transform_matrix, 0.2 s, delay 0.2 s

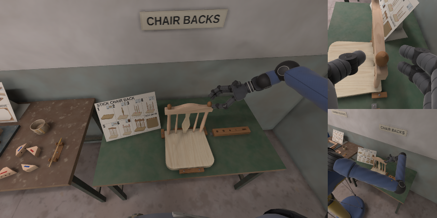R 736 -325 367, 10 79 -60, 100 -8 5, 54, tips 0 -39 176, 15 37 178, -15 38 178. Base. Camera 135 -12 997, 66 -2 -75, -3 -100 -1
matrix: 0.006 0.995 0.098 0.736 0.606 -0.082 0.791 -0.325 0.795 0.054 -0.604 0.367; gripper: 0.054; thumb: 0.000 -0.039 0.176; index: 0.015 0.037 0.178; middle: -0.015 0.038 0.178
base: 0.000 0.000 0.000

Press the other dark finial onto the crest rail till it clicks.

matrix: 0.006 0.995 0.097 0.729 0.605 -0.080 0.792 -0.375 0.796 0.054 -0.603 0.416; gripper: 0.060; thumb: 0.000 -0.041 0.176; index: 0.015 0.041 0.178; middle: -0.015 0.040 0.178
